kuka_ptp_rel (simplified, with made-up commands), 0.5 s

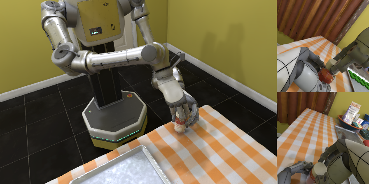R joints 74 20 -49 61 -143 76 -110, 789 39 106, 5 21 -98, 95 -30 -2, 30, tips 15 26 134, 27 73 135, 7 71 135, -11 47 60. L joints 28 9 -24 86 -4 -36 100, 787 47 53, 50 -78 -38, -84 -54 -1, 35, tips 14 -25 134, 24 -76 135, 6 -77 135, -11 -74 131. Torso joints 611. Camera 1152 -303 598, -71 34 -62, 48 87 -7

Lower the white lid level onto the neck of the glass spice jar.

R: PTP_REL {A1 10.75, A2 -15.11, A3 -2.18, A4 -26.70, A5 -6.67, A6 17.61, A7 35.48}
R: GRIP(14.6)
R: SET_thumb({thumb_x 0.0, thumb_y -1.2, thumb_z 0.5})
L: PTP_REL {A1 -0.01, A2 0.02, A3 0.00, A4 0.07, A5 -0.01, A6 -0.06, A7 0.01}
L: GRIP(20.6)
L: SET_thumb({thumb_x -1.0, thumb_y 0.4, thumb_z 0.0})
